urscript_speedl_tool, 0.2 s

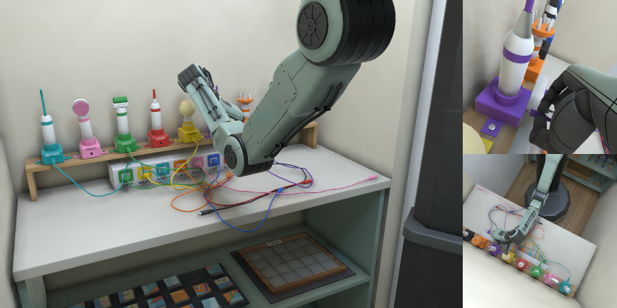R -26 420 1287, -8 97 23, 93 0 36, 0, tips 22 44 128, 25 67 131, 8 55 74, -14 53 67. Base. Camera 533, -1 35 94, 100 2 0

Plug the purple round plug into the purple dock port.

speedl(in_tool([0.017, -0.002, 0.005, 0.00, 0.00, 0.00]), a=5)
rq_move(255)
set_thumb([0.000, 0.000, 0.000])
set_index([0.000, 0.000, 0.000])
set_middle([0.000, 0.000, 0.000])
set_ring([0.000, 0.000, 0.000])
set_base([0.000, 0.000, 0.00])
